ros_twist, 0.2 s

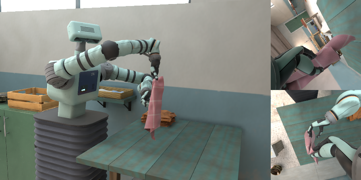R 519 -2 1173, 48 -75 -46, -14 45 -88, 0, tips 11 36 105, 18 45 106, 3 42 107. L 506 11 1028, 88 -37 -30, 38 92 0, 22, tips 13 -22 105, 18 -57 105, 3 -57 105. Base. Camera 944 -1212 1324, -40 90 -16, 91 41 3

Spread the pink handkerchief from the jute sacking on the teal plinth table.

right_twist: {linear: {x: 0.000, y: 0.000, z: 0.000}, angular: {x: 0.00, y: 0.00, z: 0.00}}
right_gripper: {position: 0.000}
right_thumb: {thumb_x: 0.000, thumb_y: 0.000, thumb_z: 0.000}
right_index: {index_x: 0.000, index_y: 0.000, index_z: 0.000}
right_middle: {middle_x: 0.000, middle_y: 0.000, middle_z: 0.000}
left_twist: {linear: {x: 0.002, y: 0.005, z: -0.042}, angular: {x: 0.00, y: 0.00, z: 0.00}}
left_gripper: {position: 0.022}
left_thumb: {thumb_x: 0.000, thumb_y: 0.000, thumb_z: 0.000}
left_index: {index_x: 0.000, index_y: 0.000, index_z: 0.000}
left_middle: {middle_x: 0.000, middle_y: 0.000, middle_z: 0.000}
cmd_vel: {linear: {x: 0.000, y: 0.000}, angular: {z: 0.00}}
